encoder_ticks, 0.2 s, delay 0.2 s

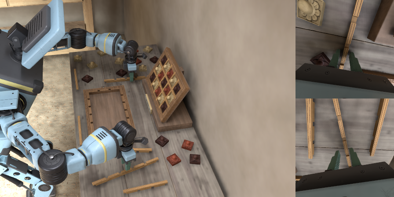R joints 120 64 -92 96 -91 87 16, 521 -406 56, 0 0 -100, 27 -96 0, 30. L joints 113 26 -85 55 -97 87 -153, 666 253 19, 0 1 -100, -3 -100 -1, 30. Torso joints 354. Base. Camera 385 -1309 1238, 18 73 -66, 98 -22 3
3409,2781,1001,3137,1014,3040,2225,30,3335,2346,1078,2676,944,3043,311,30,354,0,0,2048

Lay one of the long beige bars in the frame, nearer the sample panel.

3409,2781,1001,3137,1014,3040,2225,30,3330,2346,1078,2673,944,3037,309,30,354,0,0,2048
